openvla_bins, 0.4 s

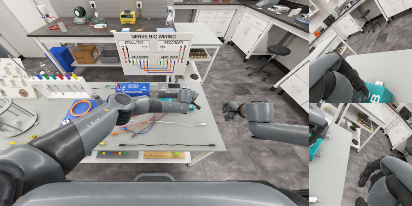R 402 70 608, 0 62 78, 34 -73 59, 9, tips 18 29 107, 26 64 109, 6 44 75, -13 40 67. L 260 -5 764, 9 50 86, -65 68 -34, 0, tips 13 -41 122, 23 -45 122, 6 -59 125, -14 -43 56. Base. Head 0 52. Camera 664, 0 -62 -79

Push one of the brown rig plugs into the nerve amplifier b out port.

128 128 128 128 128 128 23 128 128 128 128 128 128 128 128 128 128 128 128 128 127 127 128 128 128 0 128 129 128 128 127 128 128 128 128 128 128 128 128 128 128 128 128
